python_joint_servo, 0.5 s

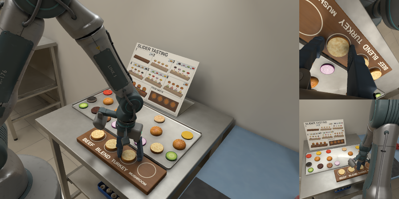R joints 56 25 129 7 32 -56, 259 -315 38, 0 11 -99, 10 99 11, 63. Torso joints 205. Base. Camera -321 -434 648, 85 4 -52, 8 -99 6
arm.servo_j([0.983, 0.429, 2.248, 0.117, 0.555, -0.985])
arm.gripper.move(0.063)
torso.move(0.205)
base.move(0.000, 0.000, 0.000)

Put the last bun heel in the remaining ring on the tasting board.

arm.servo_j([0.986, 0.494, 1.991, 0.065, 0.761, -1.194])
